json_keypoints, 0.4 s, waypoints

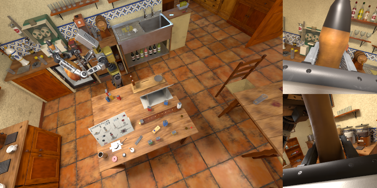R 486 7 593, 78 58 22, 60 -80 -2, 54. L 476 -23 726, 2 -98 19, -100 -3 0, 47. Base. Camera 49 1538 1421, -15 -53 -83, -87 47 -14
{"right": {"points": [392.1, -63.0, 566.8, 463.5, 36.7, 593.9, 508.3, -22.7, 592.7]}, "left": {"points": [472.6, 94.5, 703.2, 442.0, -24.2, 725.9, 509.0, -22.4, 726.2]}, "base": [0.0, 0.0, 0.000]}

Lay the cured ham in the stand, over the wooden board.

{"right": {"points": [386.3, -61.0, 573.6, 459.1, 35.3, 603.1, 498.6, -15.9, 602.1]}, "left": {"points": [465.3, 97.6, 714.8, 440.5, -21.0, 737.7, 497.2, -19.0, 739.0]}, "base": [-3.9, 0.1, -0.028]}
